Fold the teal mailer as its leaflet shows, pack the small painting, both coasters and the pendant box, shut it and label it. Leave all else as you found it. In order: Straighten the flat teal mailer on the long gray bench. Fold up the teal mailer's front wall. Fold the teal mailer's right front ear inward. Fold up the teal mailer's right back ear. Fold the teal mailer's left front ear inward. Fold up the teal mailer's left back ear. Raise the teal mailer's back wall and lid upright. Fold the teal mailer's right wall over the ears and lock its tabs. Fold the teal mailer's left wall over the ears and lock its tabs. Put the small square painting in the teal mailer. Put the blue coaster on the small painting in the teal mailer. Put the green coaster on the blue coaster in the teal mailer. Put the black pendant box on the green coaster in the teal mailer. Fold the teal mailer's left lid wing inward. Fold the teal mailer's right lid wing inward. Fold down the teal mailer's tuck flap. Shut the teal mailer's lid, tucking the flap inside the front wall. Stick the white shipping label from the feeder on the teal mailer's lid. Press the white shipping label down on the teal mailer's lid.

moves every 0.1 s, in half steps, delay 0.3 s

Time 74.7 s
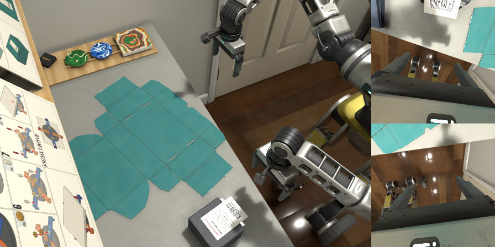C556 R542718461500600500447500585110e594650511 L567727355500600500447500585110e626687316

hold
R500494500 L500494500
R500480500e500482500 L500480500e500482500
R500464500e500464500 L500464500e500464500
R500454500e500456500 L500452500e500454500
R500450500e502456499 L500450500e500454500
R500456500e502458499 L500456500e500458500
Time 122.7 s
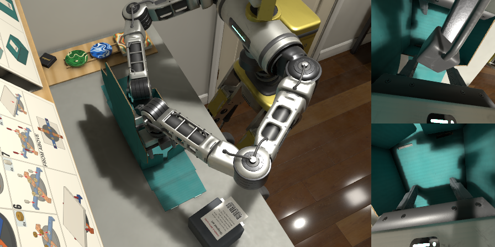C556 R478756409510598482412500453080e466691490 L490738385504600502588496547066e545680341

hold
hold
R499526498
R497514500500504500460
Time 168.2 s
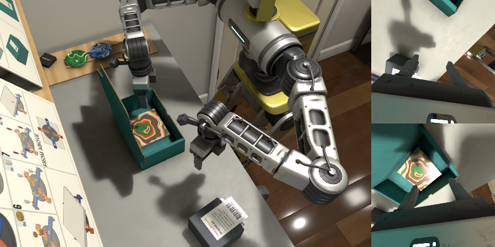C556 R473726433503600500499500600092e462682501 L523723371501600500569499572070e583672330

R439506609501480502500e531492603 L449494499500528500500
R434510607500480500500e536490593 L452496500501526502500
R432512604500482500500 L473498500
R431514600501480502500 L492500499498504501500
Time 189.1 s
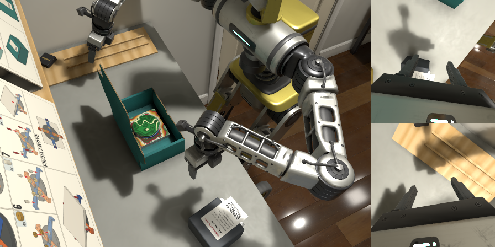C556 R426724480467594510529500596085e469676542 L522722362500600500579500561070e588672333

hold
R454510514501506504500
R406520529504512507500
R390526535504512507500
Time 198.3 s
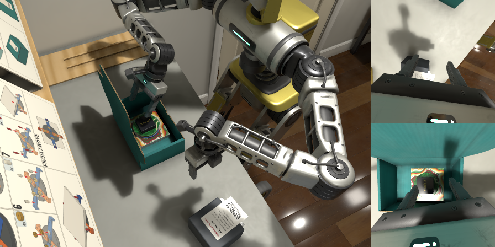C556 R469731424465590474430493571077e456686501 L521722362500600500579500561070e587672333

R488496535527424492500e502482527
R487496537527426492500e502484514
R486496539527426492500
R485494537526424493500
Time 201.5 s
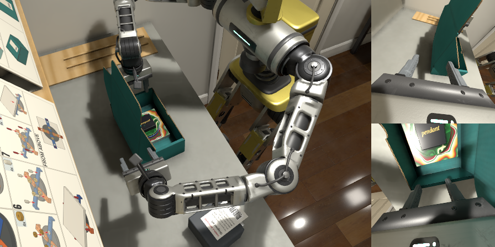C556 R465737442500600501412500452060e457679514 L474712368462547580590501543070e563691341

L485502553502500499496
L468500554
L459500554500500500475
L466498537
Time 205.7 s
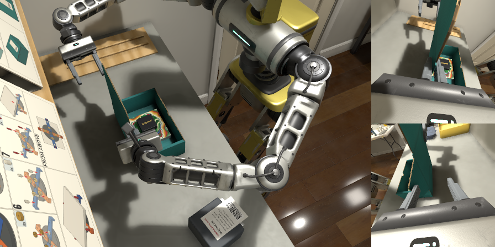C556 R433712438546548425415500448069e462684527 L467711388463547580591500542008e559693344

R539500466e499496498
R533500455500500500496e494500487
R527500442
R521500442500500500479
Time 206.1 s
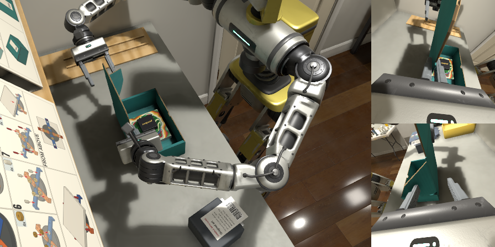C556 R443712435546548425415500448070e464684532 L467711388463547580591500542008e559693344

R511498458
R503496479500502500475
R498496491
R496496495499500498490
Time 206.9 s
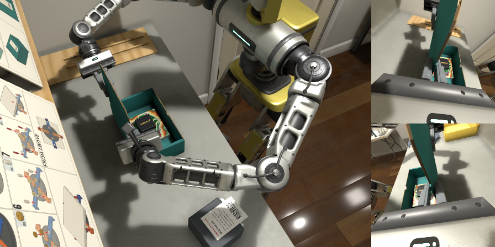C556 R449711421546548425415501448012e461685524 L467711388462547580590500543008e559693344

hold
hold
hold
R500496500
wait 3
R500498500498500501540
R500502503498500501540
R501516513500500500540
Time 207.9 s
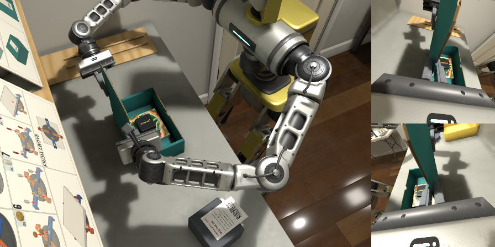C556 R449711421546548425415501448008e461685524 L467711388462547580590500543008e559693344

R500526527502500499522
R489522557
R477508581500500500460
R474464570507502505460
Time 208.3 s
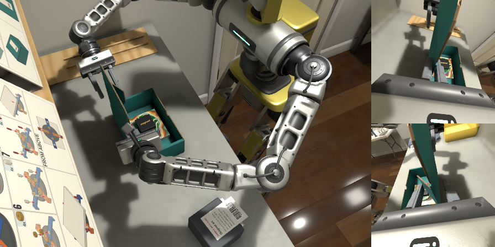C556 R449712422546548425415500448059e461685525 L467711388462547580590500543008e559693344

R477420544515502508464e502456517
R483398514519502510500e490450495
R486394493519502510500e481456472
R487394482518502511500e476458457
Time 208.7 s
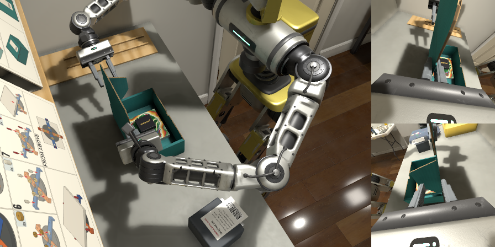C556 R445711436545549426414500448030e465683534 L467711388462547580590500543008e559693344

R488396474516502510500e478454447
R492416448516504510500e473450426
R497436420518504511500
R503456402516502510500
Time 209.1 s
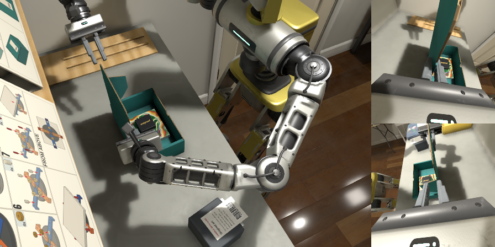C556 R442688436539563433414500450020e461673529 L467711388462547580590500543008e559693344

R511472397515502508500
R527492397510502505500
R541510404e501488431
R538550427e498512462
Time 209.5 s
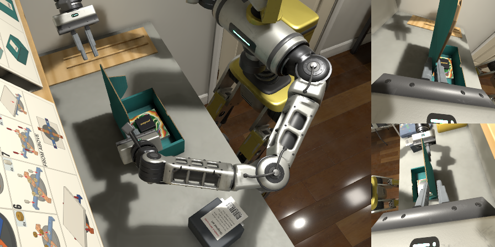C556 R441673421533574441412500452020e456663510 L467711388462547580590500543008e559693344

R531576457498500501510e496528493
R533556492e496524517
R541516517499500498524
R537504521
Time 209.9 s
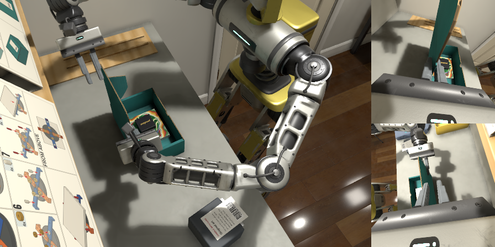C556 R448676401531577444412500452020e456660494 L467711388462547580590500543008e559692344

R530512516500500500514
R525522513
R522530513
R518540511
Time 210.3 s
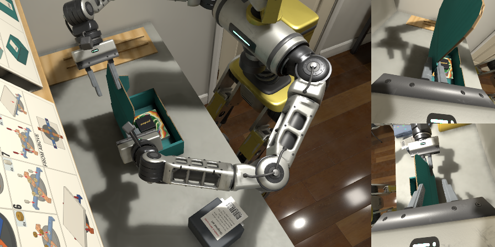C556 R456684401530577444412500453044e455664499 L467711389463547580591501541008e559693344

R515548511502498499500
R518550511
R516548512
R505544506
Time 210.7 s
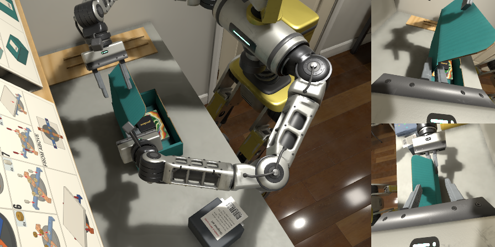C556 R461688404530577443412500453058e455666503 L467711389463547580591501541009e559693344

R492540499 L499502496500496497540
R490528498 L499502496500496497540
L500506494500498497540
R496506501 L510512494500498500526
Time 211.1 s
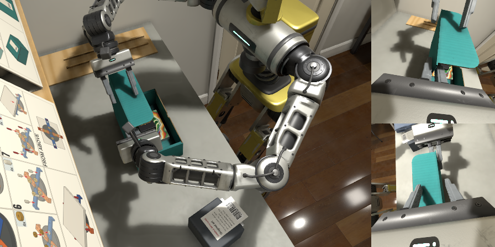C556 R464697405531576443412500453058e455671506 L467711389463547580591501541009e559693344

L521522484500498500500e525504489
L540520460e542502482
L559518443496500498500e558498476
L577540457475498487500
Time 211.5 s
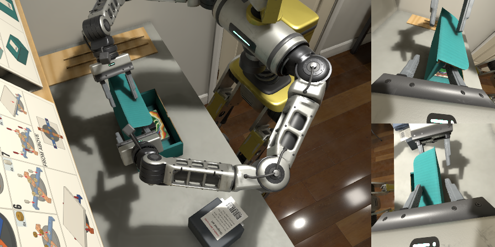C556 R463700405531576443412500453059e455672506 L468713387462547580590500543070e560694344

L584566490451496474500
L569582530440494467500
L546586553443494471500
L521568540466496482500
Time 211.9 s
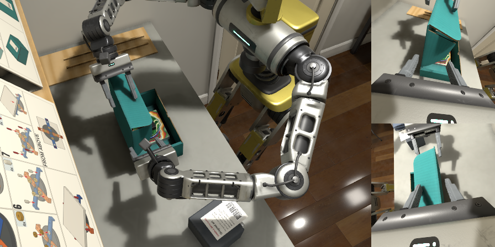C556 R463700405531576443412500453058e455672506 L480719378463555575590500544070e572692339

L505544514489498494500
L500524500499500498500
hold
hold
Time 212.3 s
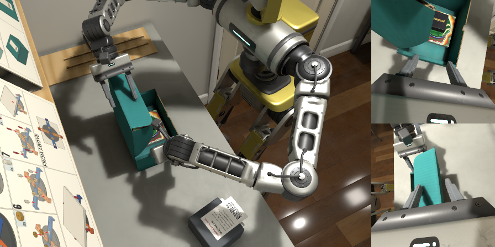C556 R463700405531576443412500453058e455672506 L491736386474584547588500547070e573688337

L500510500
R498506501501500502491 L500504500
R511512506501502502500 L500504494497504503500
R528518510498504504500 L501506492498506501500
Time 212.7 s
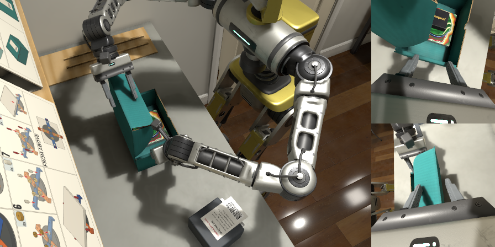C556 R463700405531576443412500453058e455672506 L491736386475584548588499548070e573688337

R540530518496504511500e505498536 L502510493
R545538524493502517500 L500512497
R545542524491500521500 L499512498
R542548524490500522503
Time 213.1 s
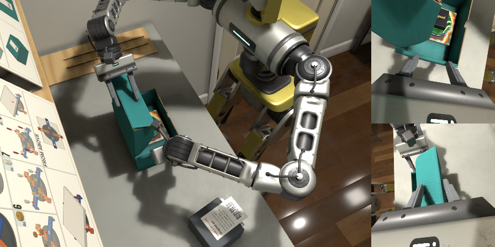C556 R466701406529576442411499454050e455673508 L491737385476585547589500546070e573688337

R537554521490500522500
R533558519488500523500 L500512497
R527558516488500526500
R522556513490500528497
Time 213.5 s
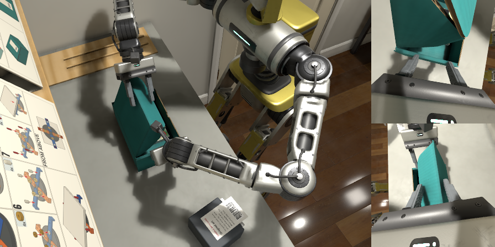C556 R476709411517575437412483456053e457674517 L491737385476584548589499545070e573689337

R514550509491502523500
R508544506492502518500
R504538505493500514500
R501532504496502511500
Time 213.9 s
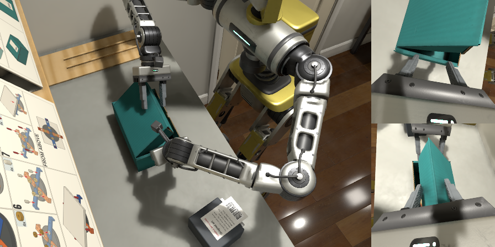C556 R483720414503571429418462458054e459679521 L491737385476584548589499545070e573689337

R498522501
R494514500501502502500
hold
hold
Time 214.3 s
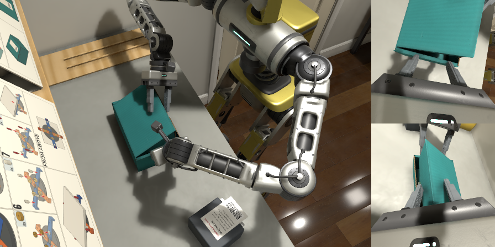C556 R486727416495566425423450461053e460685523 L491737385476584548589499545070e573689337

R509516508509502486537
R526526517516500473500
R523526514516500473500
R512524508514500477500
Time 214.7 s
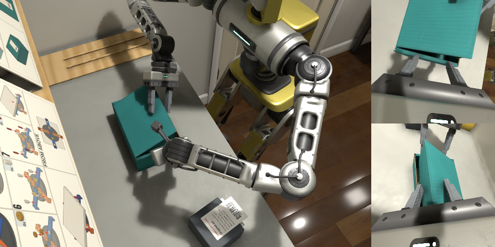C556 R486728416495566425423449461053e460686523 L491737385476584548589499545070e573689337

R508524503511500480500
R505524503511500482500
R501522502508500485500
R500518500507500486500e498494494
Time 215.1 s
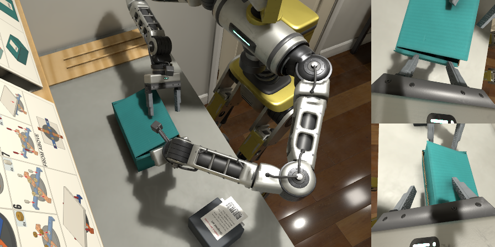C556 R491732418508573432415469457090e460685523 L491737385476584548589499545070e573689337

R500512500
hold
R499502498
hold
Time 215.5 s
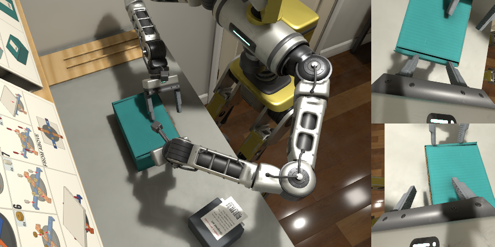C556 R492737419517575436412482455090e460685522 L491737385476584548589499545070e573689337

R499494498 L500506497
R499458498 L499468498e499480496
R500424500 L499432498e501462492
R501442502 L500442500
L500480500
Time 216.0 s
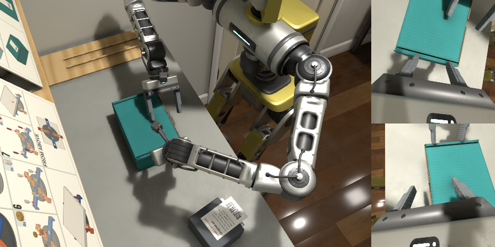C556 R492737419517575437412483455090e460685521 L491737385477584548589499545070e573689337

R499500498
L500498500
hold
L500500500
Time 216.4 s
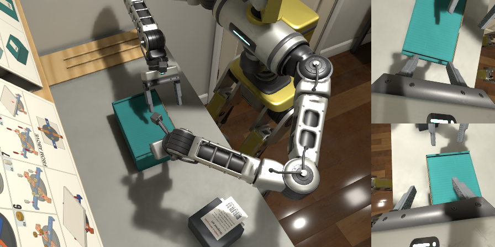C556 R492726419517576437412482455090e459680522 L491728385476585547589500545070e573683336

R500504500
R499504498
hold
hold
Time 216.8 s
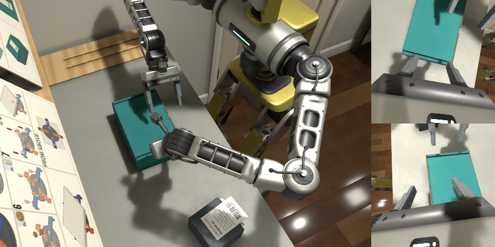C556 R492726419517576437412483455090e459680522 L491727385476585547589500545070e573683336

hold
B500500504
B500500516
L500500500 B500500533
R502500499 L502500499 B500500549
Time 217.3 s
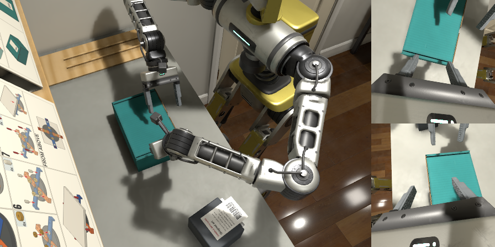C556 R492727419517576437412483455090e459680522 L491727385476585547589500545070e573683336

B500500560
L502500499 B500500565
B500500564
B500500558
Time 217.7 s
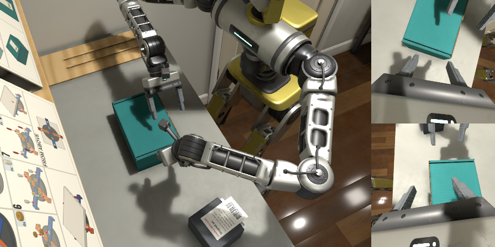C556 R496727412523575439417483448090e454680511 L499727378472585545585500553070e584683337

B500500548
B500500534
B500500517
L498500501
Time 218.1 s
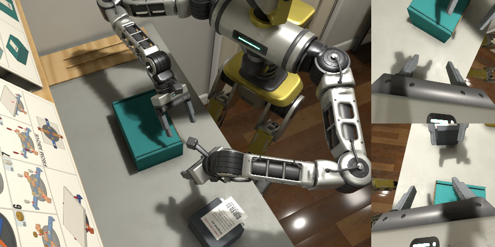C556 R506727398534576444428483433090e446680487 L516727365464585539573500569070e608683342

R498500501
L498500501
hold
hold
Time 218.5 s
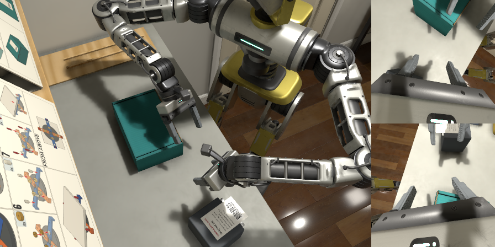C556 R511727394538576447433483428090e445680479 L522727362461585536568500573070e615683344

R463496527512508505460 L525494483482502516460
R425492554523516512460 L549488465464506532500
R415490566527518513460 L559488462458506537500
R412492566529516515460 L558494460458506537500
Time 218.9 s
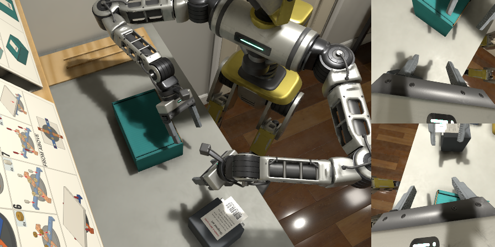C556 R510727395537576447432483428089e445680480 L522727362460585535569502573070e615683344

R410492565529516515471 L557502461458508537500
R412490566529518515500 L558510463458508537500
R412490569530520513500 L555516463459506538500
R413490568530518513500 L554520464461506537500
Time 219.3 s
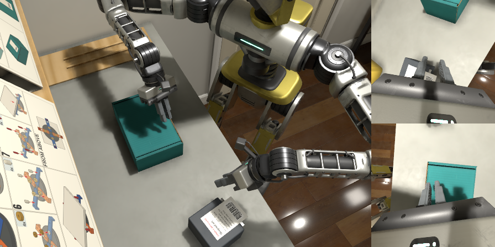C556 R490724409522589460425490435004e445674493 L535725353438578511565543562030e638682350

R419490562527516513500 L550522469468506528500
R424490559525516513500 L549520474477504520500
R419490560525516513500 L534514478486500512500
R416488562527516513500 L515506490
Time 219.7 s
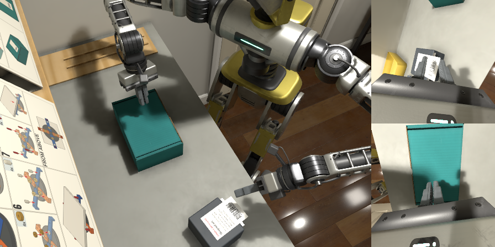C556 R472722423509597478417495444004e448672504 L547729345419559494552575541030e658680362

R437492550522514510500 L502502499
R472496522
hold
hold
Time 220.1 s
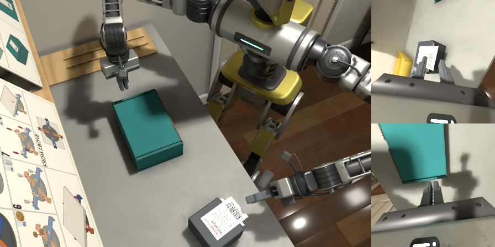C556 R455720436499600496411497454004e450671510 L553731342415552490546582534030e664677367

L497504497
L488520489
L477536483500502500500
L472532480
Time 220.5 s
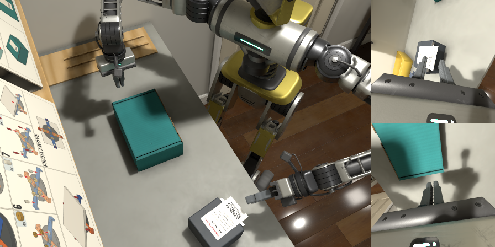C556 R453719438497600498411497455004e450671511 L553732342415552490546582534030e664677367

L473516481500500500470
L481502485
L488494489
L489496488
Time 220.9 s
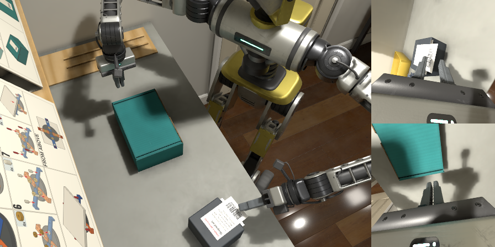C556 R453719438497600498411497455004e450671511 L548738338415552491547582534028e659682363

L493506492
L499508496
L499508496
L502502499
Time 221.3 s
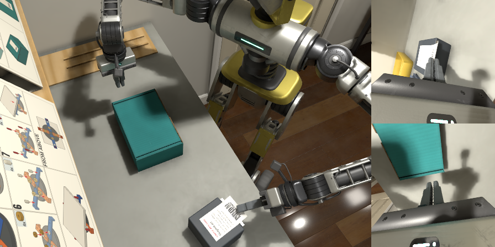C556 R453719438497600498411497455004e450671511 L546735337415551490546583533002e658683362

L506496500
R500500500 L510480505
L516458510
L516438510
